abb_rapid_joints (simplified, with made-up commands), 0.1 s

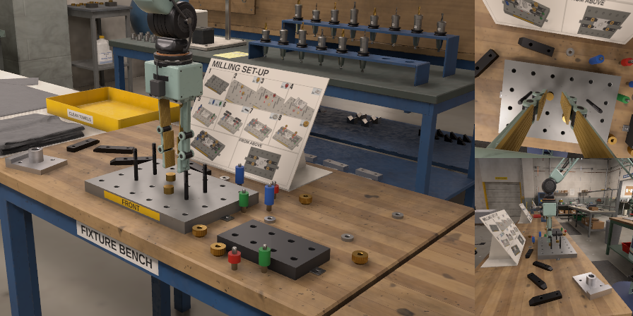R joints -3 47 92 0 41 3, 878 49 932, 0 0 -100, 0 -100 0, 40. Torso joints 159. Camera -124 -1056 1436, 70 63 -32, 67 -74 1
MoveAbsJ [-3.3,47.0,92.1,-0.1,40.6,3.3], v10, fine, tool0;
g_MoveTo 39.8;
Set_torso [158.7];

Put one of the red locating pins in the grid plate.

MoveAbsJ [-0.8,47.4,88.0,0.1,44.6,0.7], v300, fine, tool0;
g_MoveTo 43.0;
